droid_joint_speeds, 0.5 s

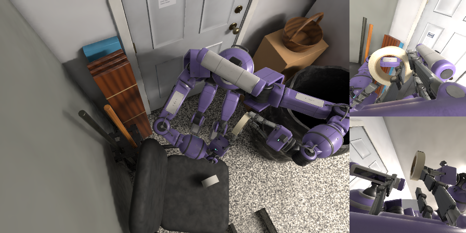R joints 103 36 -87 101 50 99 -116, 395 92 1173, -38 7 92, 34 94 7, 61. L joints 145 114 -93 118 14 75 -41, 360 141 1302, -34 -94 -5, -77 25 58, 14. Torso joints 345. Camera 795 -34 2164, -34 -14 -93, -38 93 0

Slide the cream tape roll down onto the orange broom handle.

[-0.10, -0.18, 0.07, 0.06, 0.27, -0.04, -0.07, 0.52, 0.01, 0.01, 0.02, 0.02, 0.01, -0.03, 0.03, 1.00, -0.001]
